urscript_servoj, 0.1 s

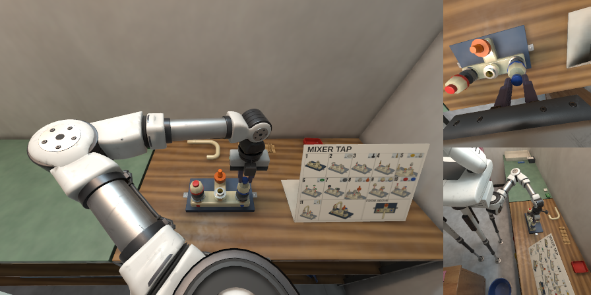R joints -68 106 85 133 75 83 105, 587 2 974, 0 0 -100, 20 -98 0, 23. Torso joints 652. Base. Head 11 45. Camera 250 16 1446, 70 14 -70, 20 -98 0
servoj([-1.1937, 1.8521, 1.4866, 2.3157, 1.3064, 1.4459, 1.8268])
rq_move(203)
set_torso([0.652])
set_base([0.000, 0.000, 0.0000])
set_head([0.1971, 0.7786])

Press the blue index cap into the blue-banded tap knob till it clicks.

servoj([-1.1976, 1.8507, 1.4920, 2.3142, 1.3126, 1.4452, 1.8310])
rq_move(254)
set_head([0.1996, 0.7782])
